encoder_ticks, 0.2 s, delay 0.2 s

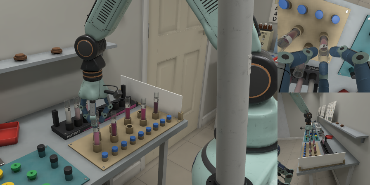R joints -22 24 117 -5 32 -49, 384 165 119, 0 0 -100, 25 97 0, 25, tips 0 -20 146, 17 10 147, -18 10 147. Torso joints 282. Base. Camera -225 615 546, 62 -67 -40, -73 -68 1
1793,2320,3382,1987,2413,1495,25,0,-20,146,17,10,147,-18,10,147,282,0,0,2048

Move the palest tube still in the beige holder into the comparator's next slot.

1794,2332,3384,1985,2398,1497,1,0,-12,147,10,5,147,-10,6,147,282,0,0,2048
